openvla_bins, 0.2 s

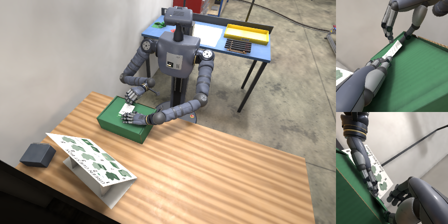R -254 -58 1117, -64 76 5, -11 -3 -99, 18, tips 15 28 124, 21 61 125, 4 61 125, -12 61 122, -28 63 110. L -203 80 1102, -33 53 78, 88 48 5, 32, tips 56 -104 74, 27 -144 95, 4 -156 96, -18 -146 96, -40 -123 85. Base. Camera 962, 2 -65 -76

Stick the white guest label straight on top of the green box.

132 121 133 128 128 128 38 128 130 128 128 128 128 128 128 128 128 128 128 128 128 128 128 128 128 128 129 128 78 128 128 128 128 128 128 128 130 132 128 128 128 128 128 128 128 128 128
